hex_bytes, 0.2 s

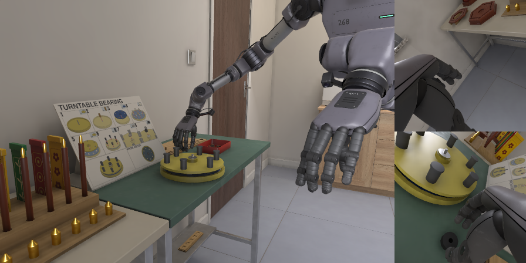R -36 314 1238, 0 100 0, -49 0 -87, 41, tips 15 19 125, 23 75 126, 5 75 126, -13 75 122, -34 75 109. L 213 156 450, 0 100 0, 79 0 61, 96, tips 15 12 123, 26 -105 124, 5 -106 125, -16 -106 122, -40 -102 103. Base. Camera 360, 0 19 98, 100 -1 0

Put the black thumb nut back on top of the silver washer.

7EE7F689C800800800937800800800800800800800800800800800800800800800800800800800800800000800800800800800800800800800800800800800800800800800800
